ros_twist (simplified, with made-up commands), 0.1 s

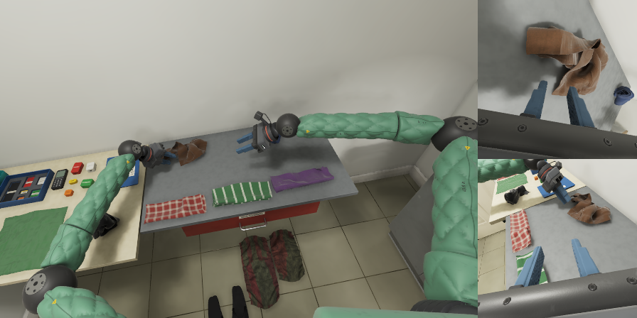R 807 3 945, 29 82 -49, 94 -34 0, 45. L 970 304 807, 27 -58 -77, 12 -77 63, 33. Base. Camera 145 148 1645, 64 -13 -75, -28 -96 -7

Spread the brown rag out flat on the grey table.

right_twist: {linear: {x: 0.000, y: 0.000, z: 0.000}, angular: {x: 0.00, y: 0.00, z: 0.00}}
right_gripper: {position: 0.045}
left_twist: {linear: {x: 0.034, y: -0.033, z: -0.030}, angular: {x: -0.38, y: 0.29, z: -0.17}}
left_gripper: {position: 0.033}
cmd_vel: {linear: {x: 0.000, y: 0.000}, angular: {z: 0.00}}
